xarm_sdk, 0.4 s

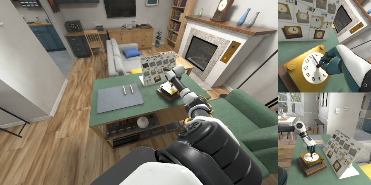R 423 -705 130, 0 0 -100, 45 -89 0, 0, tips 16 44 123, 26 48 124, 7 48 124, -10 40 63, -21 40 57. Base. Head -35 46. Camera 57 -54 698, 57 -40 -72, -58 -81 0
arm.set_servo_cartesian([422.6, -705.2, 129.6, -179.8, 0.1, 26.8])
arm.set_gripper_position(0)
arm.move_thumb(16.3, 43.9, 122.5)
arm.move_index(25.7, 48.3, 124.1)
arm.move_middle(7.2, 47.9, 123.8)
arm.move_ring(-9.7, 40.2, 63.2)
arm.move_little(-21.4, 39.7, 56.8)
base.move(0.0, 0.0, 0.0)
head.move(-35.5, 45.8)

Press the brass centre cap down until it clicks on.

arm.set_servo_cartesian([421.5, -704.1, 120.8, -180.0, 0.0, 26.8])
arm.set_gripper_position(1)
arm.move_thumb(17.6, 63.3, 113.4)
arm.move_index(20.3, 39.6, 119.7)
arm.move_middle(4.7, 39.7, 118.8)
arm.move_ring(-9.6, 40.2, 58.6)
arm.move_little(-20.9, 40.4, 53.4)
base.move(-0.2, 0.0, 0.0)
